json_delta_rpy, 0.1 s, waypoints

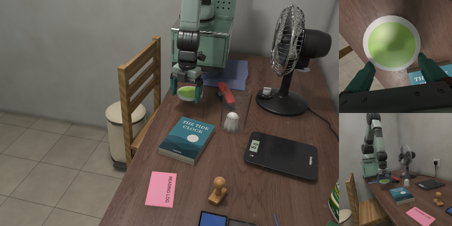R 371 2 75, 0 0 -100, 29 96 0, 93. Camera 1345 178 669, -80 -20 -57, -25 97 1

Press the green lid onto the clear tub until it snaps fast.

{"arm": {"position": {"x": 20.9, "y": 45.6, "z": 86.7}, "rotation": {"roll": 0.2, "pitch": -0.2, "yaw": 0.0}, "grip": 0.93}}
